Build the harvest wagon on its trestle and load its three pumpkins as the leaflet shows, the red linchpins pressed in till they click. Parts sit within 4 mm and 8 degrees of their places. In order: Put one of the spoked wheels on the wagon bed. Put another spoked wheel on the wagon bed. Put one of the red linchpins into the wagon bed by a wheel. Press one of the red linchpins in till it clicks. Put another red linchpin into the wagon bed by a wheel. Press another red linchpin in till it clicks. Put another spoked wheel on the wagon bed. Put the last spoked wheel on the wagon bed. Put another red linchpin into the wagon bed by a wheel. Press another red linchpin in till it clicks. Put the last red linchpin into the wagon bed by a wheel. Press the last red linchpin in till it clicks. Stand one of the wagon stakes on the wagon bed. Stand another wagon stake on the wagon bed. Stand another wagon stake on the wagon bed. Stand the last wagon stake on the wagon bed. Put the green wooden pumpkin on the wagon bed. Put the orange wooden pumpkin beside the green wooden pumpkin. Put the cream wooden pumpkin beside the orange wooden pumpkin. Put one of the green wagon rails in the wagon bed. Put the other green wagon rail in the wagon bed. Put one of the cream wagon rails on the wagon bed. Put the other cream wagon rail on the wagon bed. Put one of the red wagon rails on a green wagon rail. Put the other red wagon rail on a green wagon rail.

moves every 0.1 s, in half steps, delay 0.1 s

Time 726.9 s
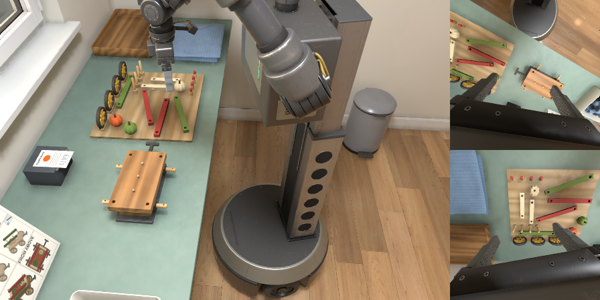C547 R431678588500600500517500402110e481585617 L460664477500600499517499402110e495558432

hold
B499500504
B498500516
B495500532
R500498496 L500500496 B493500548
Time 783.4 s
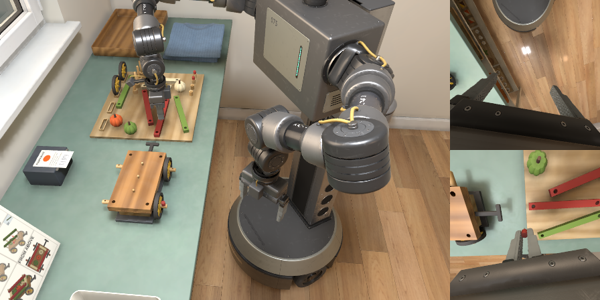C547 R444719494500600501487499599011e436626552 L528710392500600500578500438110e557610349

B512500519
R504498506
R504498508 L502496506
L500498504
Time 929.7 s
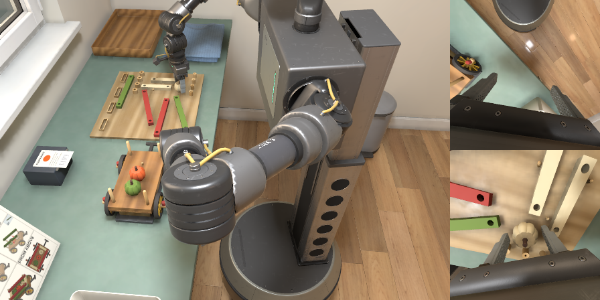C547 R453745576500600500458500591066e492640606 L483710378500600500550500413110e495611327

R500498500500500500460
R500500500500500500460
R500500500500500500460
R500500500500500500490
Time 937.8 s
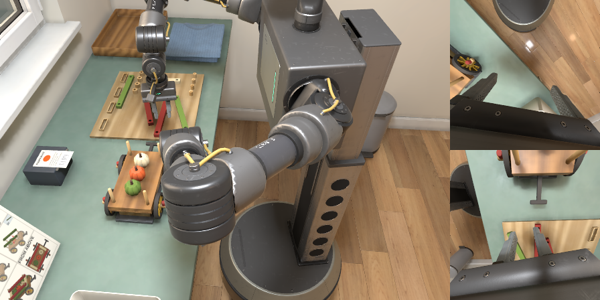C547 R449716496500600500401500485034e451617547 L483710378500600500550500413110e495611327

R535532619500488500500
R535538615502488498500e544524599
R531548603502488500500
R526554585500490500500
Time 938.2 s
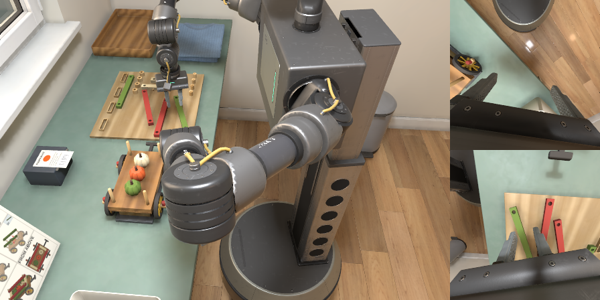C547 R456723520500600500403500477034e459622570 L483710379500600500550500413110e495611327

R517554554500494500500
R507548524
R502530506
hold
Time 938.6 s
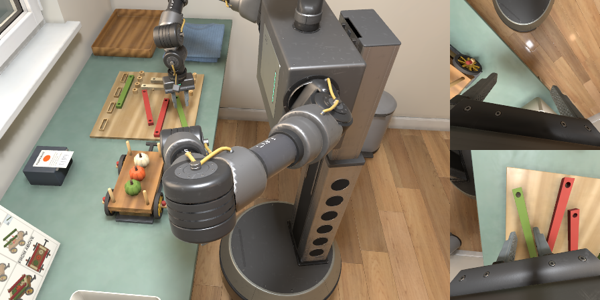C547 R459733529500600499404500473034e465630581 L483710379500600500550500413110e495611326

hold
hold
hold
R498518498500498500500
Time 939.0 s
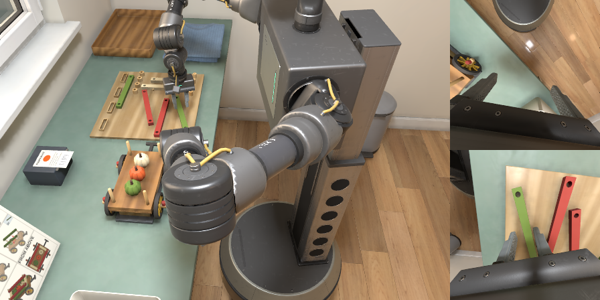C547 R459734529500600500404500473034e465631581 L483710378500600500550500413110e495611327

R498536496
R498548498
R498550500e500548496
R500548500e502548498
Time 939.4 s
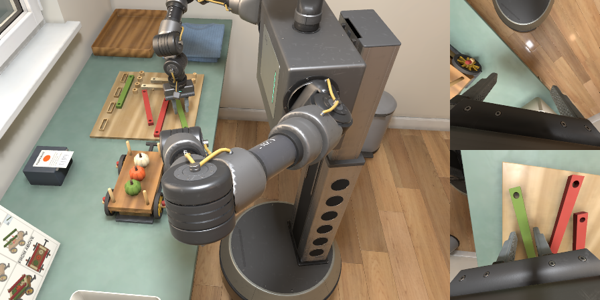C547 R458741529500600500404500472034e464636579 L483710378500600500550500413110e495611327

R502540500e502538496
R500522500
hold
hold
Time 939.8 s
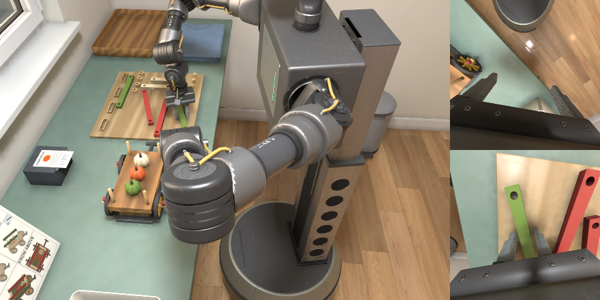C547 R458748529500600500404500472034e464643579 L483710378500600500550500413110e495611327

R502500500502500500466
hold
hold
hold
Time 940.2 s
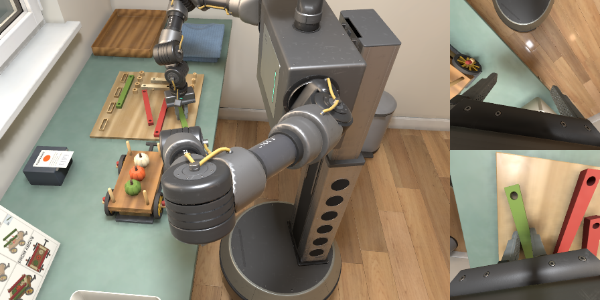C547 R459748529500600501404500472021e464643579 L483710378500600500550500413110e495611327

hold
hold
R498474496
R496446488500504500500
R489422464500512500500
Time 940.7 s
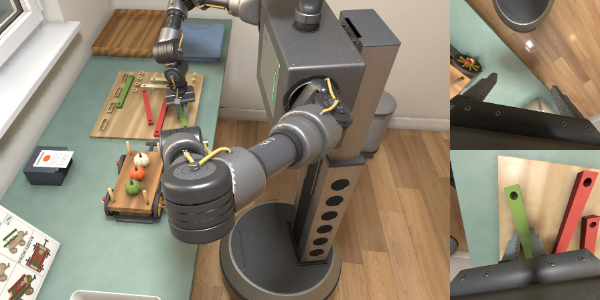C547 R458745528500600500404500472021e463642579 L483710378500600500550500413110e495611327

R484410438500518500500
R476406415500524500500
R472408405500526500500e460430417
R470414401500528500500
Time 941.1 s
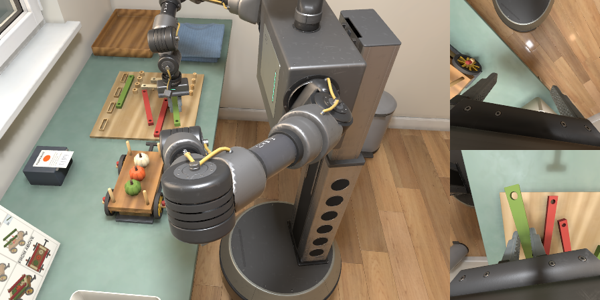C547 R454727515500600500401500486021e459631571 L483710378500600500550500413110e495611327

R473418399500530500500
R474426401500530500500
R474432407498528500500e488440414
R480448427498522500500e496444430
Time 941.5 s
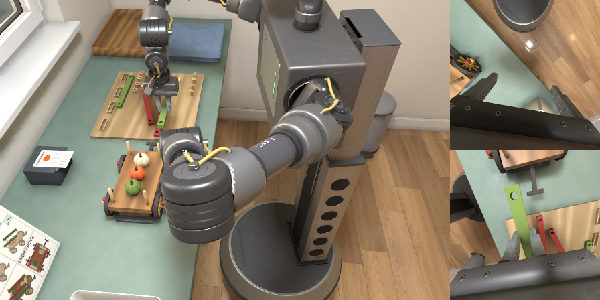C547 R449710495500600500400500507021e452619553 L483710378500600500550500413110e494611327

R485464448500514500500e499458450
R491480472500508500500e499482472
Re500494492
hold
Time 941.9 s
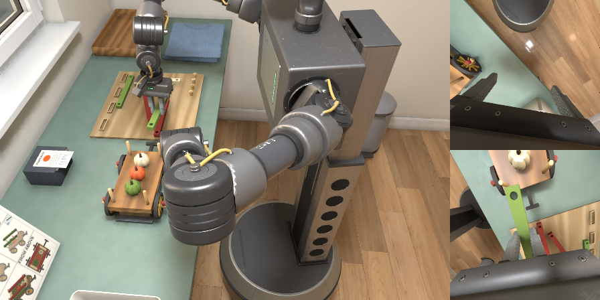C547 R446704485500600500401500517021e451610541 L483710378500600500550500413110e495611327

hold
hold
B500500504
B500500517
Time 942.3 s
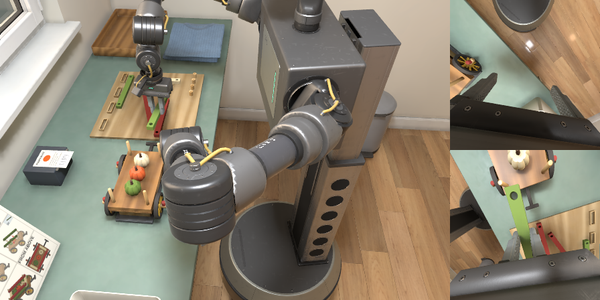C547 R446704486500600500401500517021e451610541 L483710378500600500550500413110e495611327

B500500534
R502500496 L502500496 B500500551
B500500562
R502498494 B500500569
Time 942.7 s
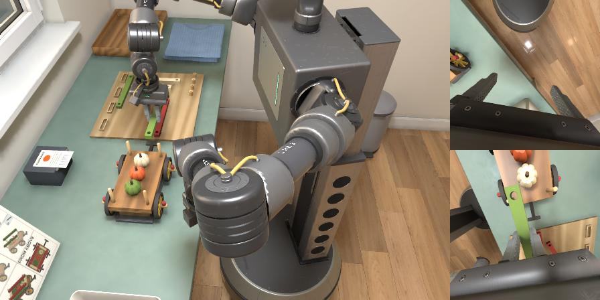C547 R444704473500600500400500506021e445610531 L492710370500600500559500419110e506611321

B500500567
B500500563
B500500551
B500500536
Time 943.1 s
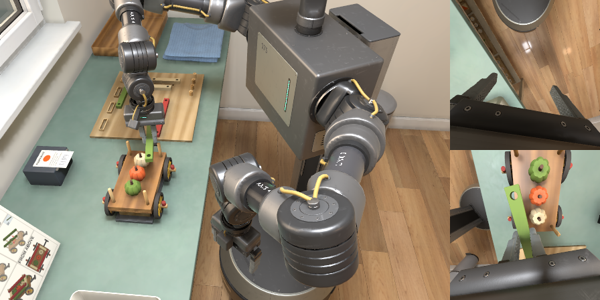C547 R444704449500600500401500487021e434610506 L511710357500600500573500432110e535611312

R498500504 B500500517
L498500504
R498500506
hold
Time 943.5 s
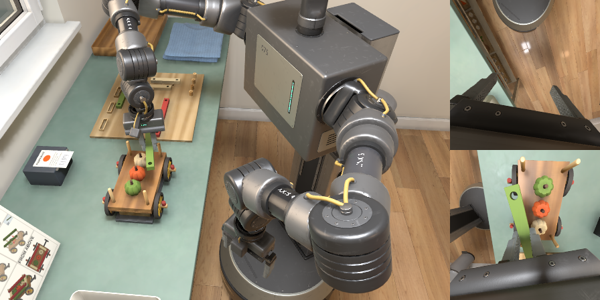C547 R445704443500600500402500482021e431610498 L516710355500600500576500435110e545611310

hold
hold
R503500476500510500500
R503502454500522500500
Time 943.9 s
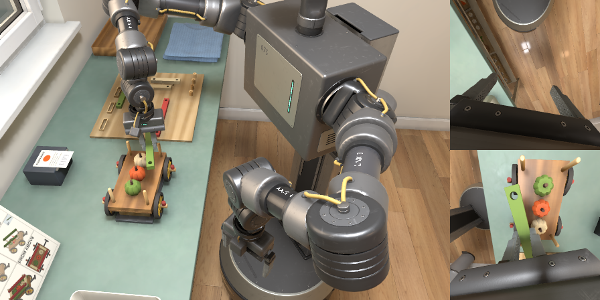C547 R445704444500600500402500483021e431610498 L516710355500600500576500435110e545611311

R506510434500532500500
R508516426500534500500
R505526442500524500500
R503532470500512502500
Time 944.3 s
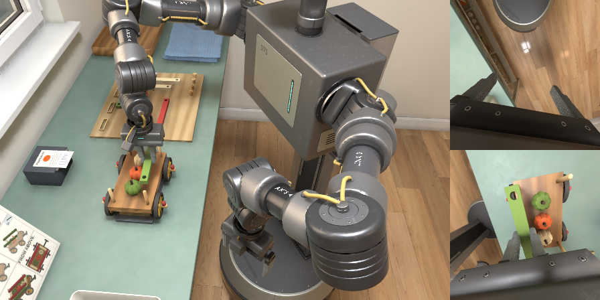C547 R446706430501600500400501504021e433613487 L516710355500600500576500435110e545611311

R500524494
hold
hold
hold
